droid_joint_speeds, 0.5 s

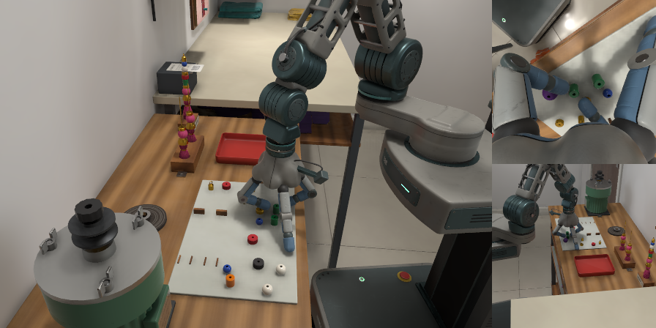R joints 50 -83 29 123 0 28 30, 438 52 6, 0 0 -100, 100 6 0, 26, tips 0 -22 127, 124 0 139, 0 23 127, -124 0 138. Torso joints 520. Base. Camera 571 719 555, -8 -84 -53, -100 9 1

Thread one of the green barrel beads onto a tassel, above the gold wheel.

[0.00, 0.00, 0.00, 0.00, 0.00, 0.00, 0.00, 0.96, 0.000, 0.016, 0.000, 0.000, 0.000, 0.000, 0.000, -0.015, 0.000, 0.000, 0.000, 0.000, 0.000, 0.000, 0.000, 0.000]
